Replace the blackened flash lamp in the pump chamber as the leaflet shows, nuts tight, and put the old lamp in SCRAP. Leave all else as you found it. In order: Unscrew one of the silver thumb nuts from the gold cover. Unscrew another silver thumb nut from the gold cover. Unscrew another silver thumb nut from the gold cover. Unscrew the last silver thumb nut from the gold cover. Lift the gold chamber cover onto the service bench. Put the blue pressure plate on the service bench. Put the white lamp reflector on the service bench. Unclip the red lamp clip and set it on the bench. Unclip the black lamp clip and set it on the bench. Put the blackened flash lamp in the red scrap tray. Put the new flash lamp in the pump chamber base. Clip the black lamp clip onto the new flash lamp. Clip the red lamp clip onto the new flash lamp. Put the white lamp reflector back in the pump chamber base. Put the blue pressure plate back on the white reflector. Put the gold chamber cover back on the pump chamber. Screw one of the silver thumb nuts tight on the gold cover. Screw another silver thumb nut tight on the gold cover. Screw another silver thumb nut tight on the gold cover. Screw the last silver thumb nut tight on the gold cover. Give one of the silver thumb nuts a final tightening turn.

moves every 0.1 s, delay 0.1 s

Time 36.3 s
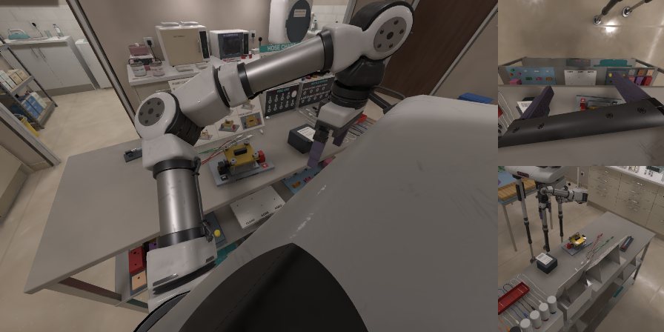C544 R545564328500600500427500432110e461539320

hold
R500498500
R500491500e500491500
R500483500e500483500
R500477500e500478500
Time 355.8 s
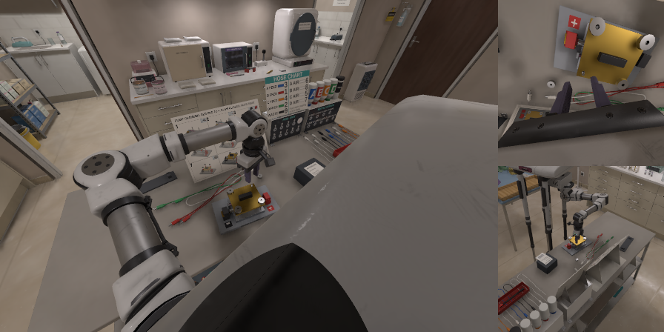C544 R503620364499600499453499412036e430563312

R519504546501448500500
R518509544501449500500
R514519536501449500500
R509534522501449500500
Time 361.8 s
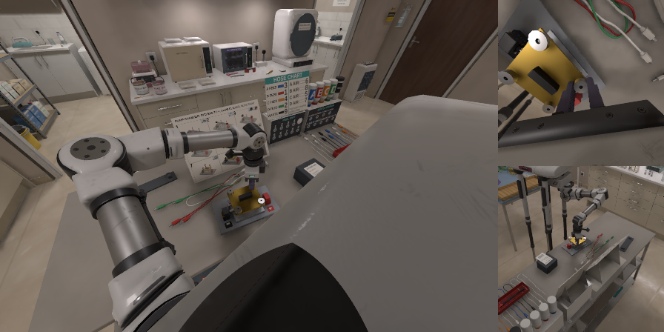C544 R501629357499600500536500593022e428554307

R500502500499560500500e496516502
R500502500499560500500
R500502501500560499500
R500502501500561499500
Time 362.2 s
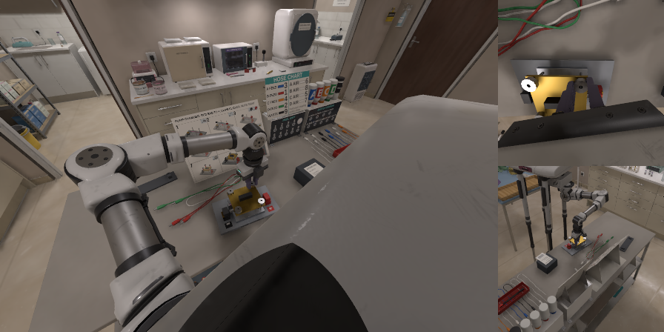C544 R501629357500600500595500530022e427559308

R500502501500561500500
R501502501500560500500
R501502501500560500500
R501502501500561500500e498513501
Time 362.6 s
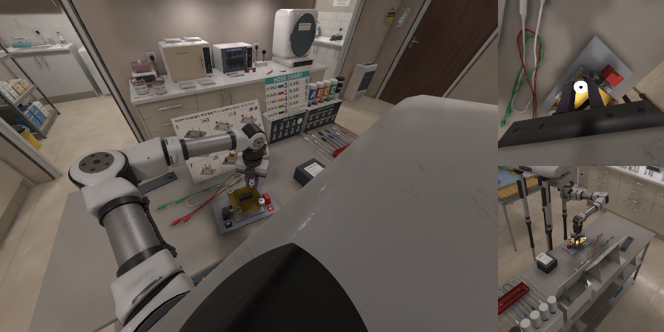C544 R501629357499600500589500454022e426563308

R501502501500561500500
R501502501500560500500
R501502501500560500500
R501502501499561500500
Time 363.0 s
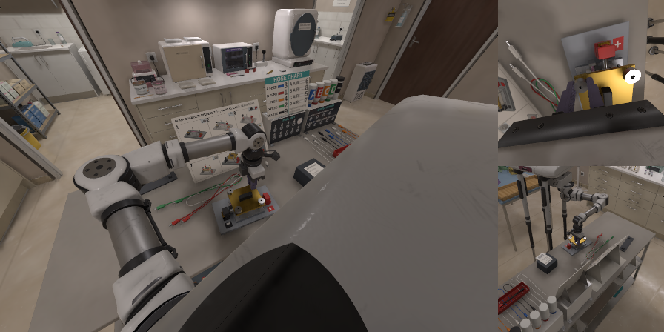C544 R501629357499600500520500402022e425566308

R501502500499561500500
R501502500500560500500
R501502500500560500500e500509501
R501502500500561500500
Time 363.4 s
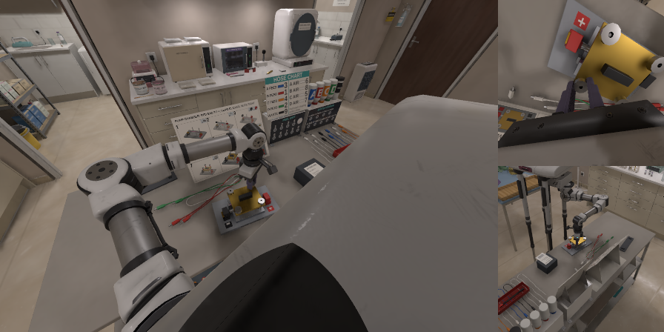C544 R501629357499600500436499423022e425569308

R501502500499561500500
R501502500499561500500
R501502500499560500500
R501502500500560500500
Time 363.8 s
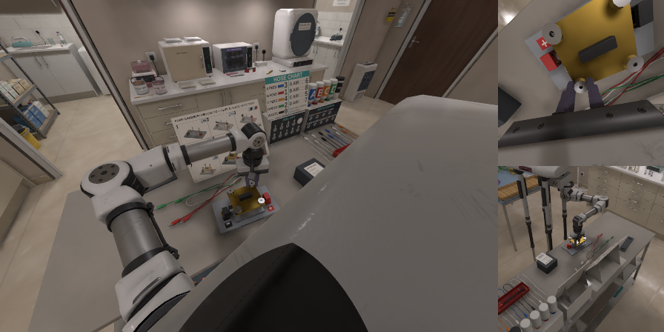C544 R501629357499600500400499503022e425571309

R501502500500561500500e499508500
R501502500499557500500
R501502500499536500500
R500502500500513500500
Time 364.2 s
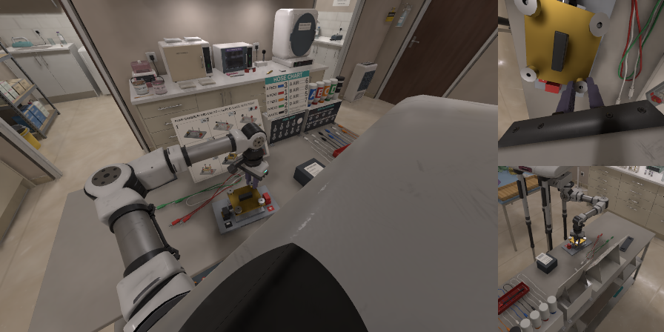C544 R501629357499600499429500570022e425573309

hold
hold
R500500500
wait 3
R500501500500500500510
R500502500500497500508
R500502500500487500500
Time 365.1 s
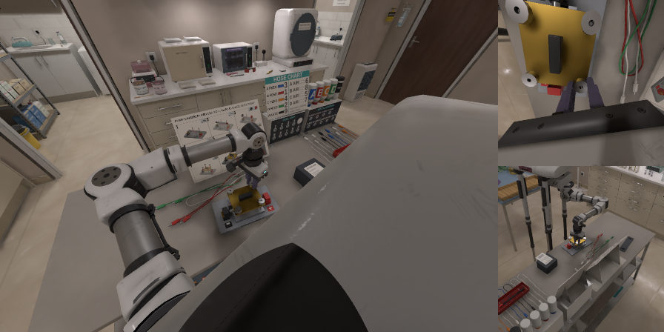C544 R501629357499600499430500571022e425573309

R500502500500475500500
R500501500500459500500
R500499500500447500500
R500500500500441500500
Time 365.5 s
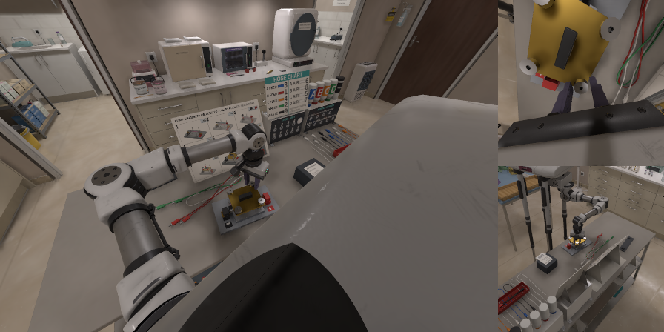C544 R501629357499600499405500531030e425571309

R500500500501440500500
R500500500501440500500
R500500500500441500500
R500500500500441499500
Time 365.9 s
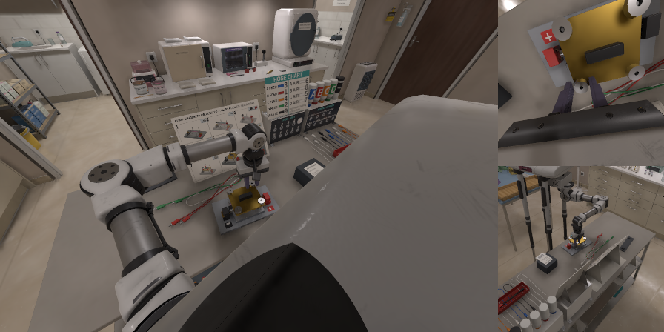C544 R501629357499600500416499445030e425569309

R500499500500440499500
R500499500500440500500
R500500500500440500500
R501500500500440500500e501495500
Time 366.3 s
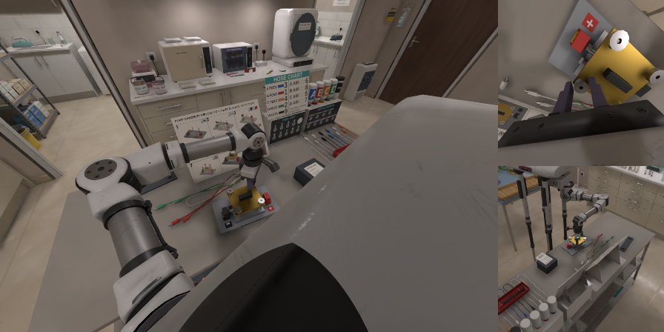C544 R501629357500600499501499400030e426566308

R500500500500440500500
R500500500500441500500
R500500500500441500500
R500500500500440500500
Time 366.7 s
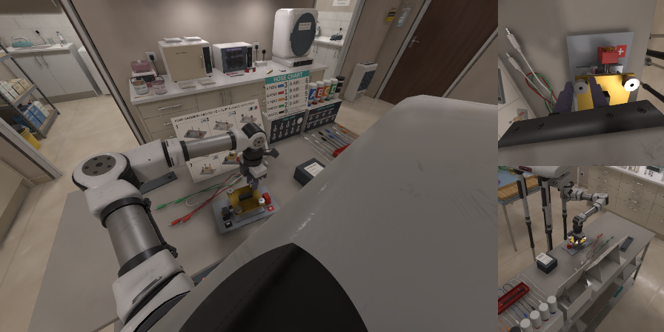C544 R502629357500600499571500430030e426563308

R500499500500440500500
R500499500500440500500
R500500500500440500500
R500500500500441500500e501493499
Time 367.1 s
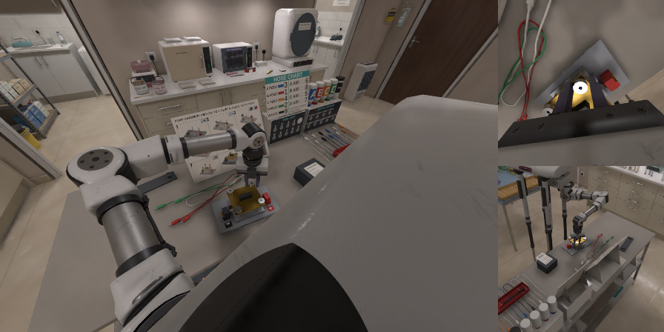C544 R502628357500600499599500513030e427558308

R500500500500445500500
R499500500500465501500
R500500500500487501500
R501500500500498500500
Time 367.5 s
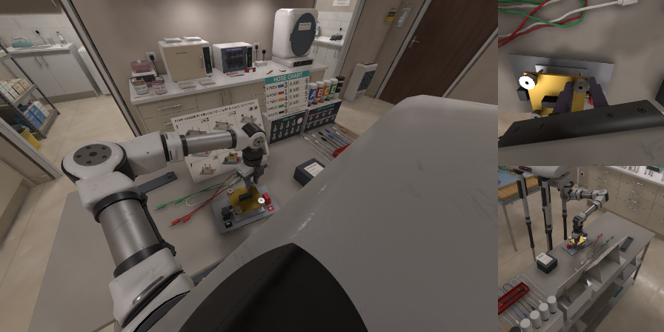C544 R501629357499600499571501570030e427556308

hold
R500500500500501500487
hold
R500500500500503500500
R500500500500513500500
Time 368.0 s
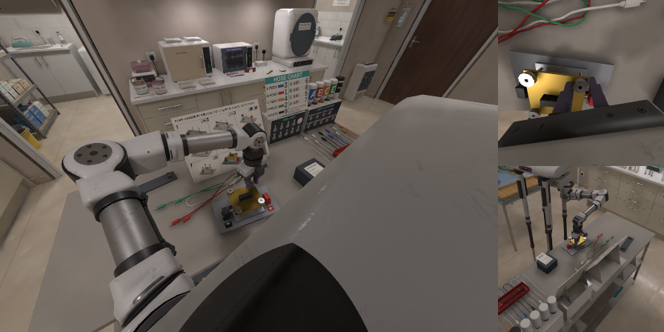C544 R502629357499600499573501569030e427556308

R500500500500525500500
R501500500500541499500
R501500500500553500500
R501500500500559500500
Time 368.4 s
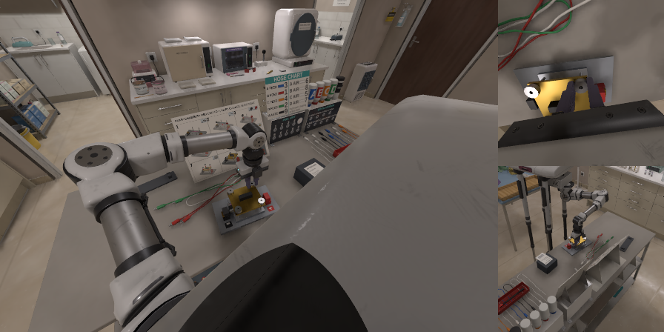C544 R501629357499600499598501519022e427559308

R501500500500560500500
R501500500500560500500
R501500500500560500500e498512501
R501500500499560500500
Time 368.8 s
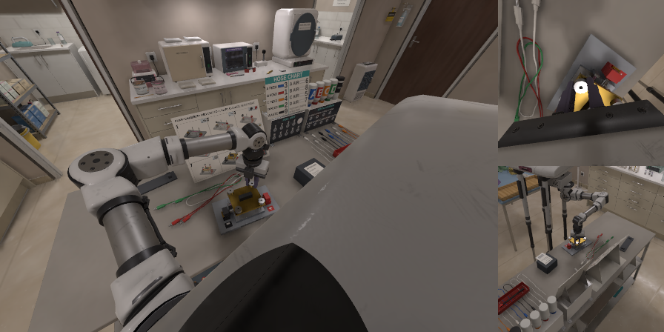C544 R501629357499600500576500435022e426563308

R501500500499560500500
R501500500500560500500
R501500500500560499500
R501500500499560499500
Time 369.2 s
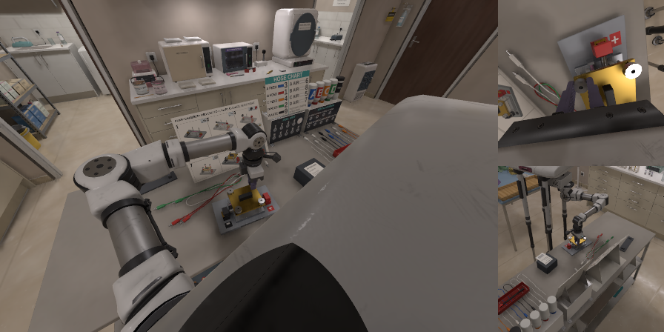C544 R501629357499600500508500400022e425566308

R501500500499560500500
R501500500500560500500e501509502
R501500500500560500500
R501500500500560500500
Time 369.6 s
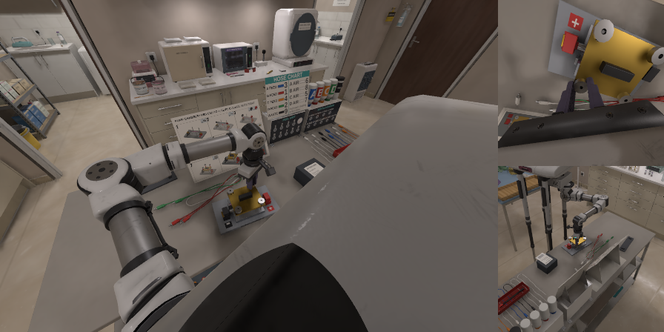C544 R501629357499600500427499432022e425570308

R501500500500560500500
R501500500500560500500
R501500500500560500500e499507500
R501500500500560500500
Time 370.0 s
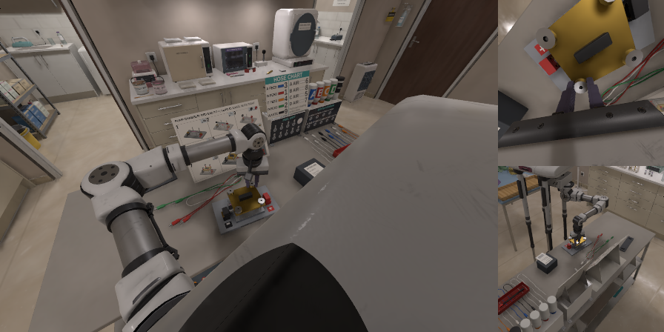C544 R501629357500600500401500515022e425572308

R501500500500556500500
R501500500500535500500
hold
hold
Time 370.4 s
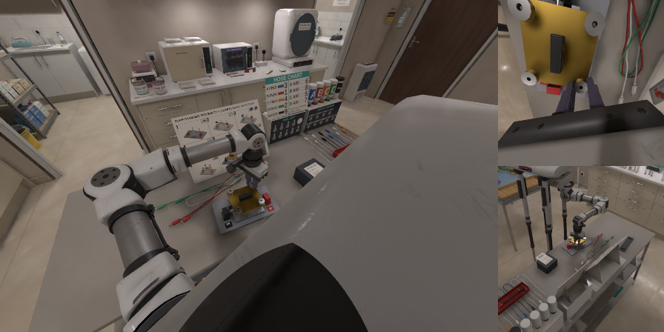C544 R501629357500600500430500571022e425573308

R501500500500500500500
hold
R501500500500500500510
R501500500500499500508
R501500500500497500500
R501500500500487500500
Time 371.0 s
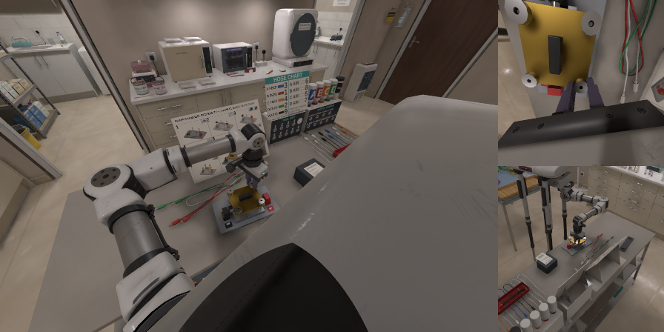C544 R501629357500600500428500569030e425573308

R500500500500474500500
R500500500500458500500
R500500500500446500500
R500500500500442500500
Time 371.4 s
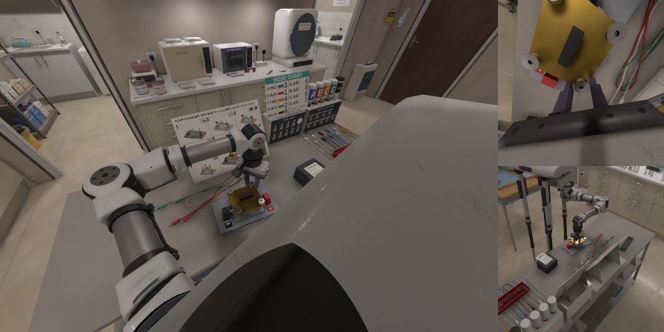C544 R502629357500600500402500521030e425571309

R500500500500441500500
R500500500500440500500e500499500
R500500500500440500500
R500500500500440499500
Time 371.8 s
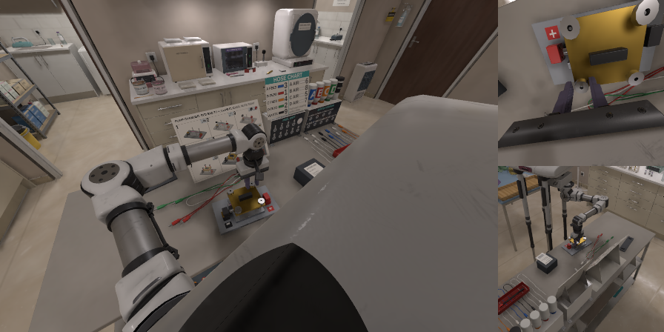C544 R502629357499600500423499437030e425570309

R500500500500440499500
R500500500500440500500
R500500500500440500500
R500500500500441500500
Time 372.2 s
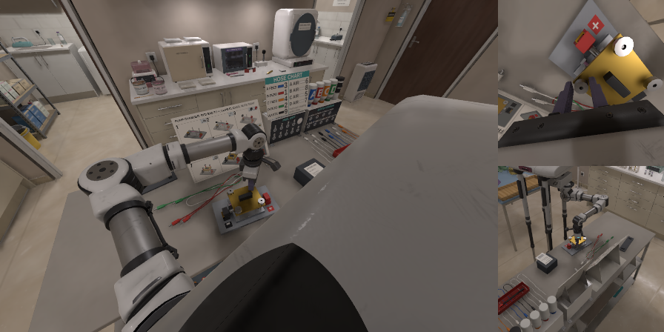C544 R502629357500600500513500401030e425567308

R499500500500441500500
R500500500500440500500
R500500500500440500500
R500499500500440500500
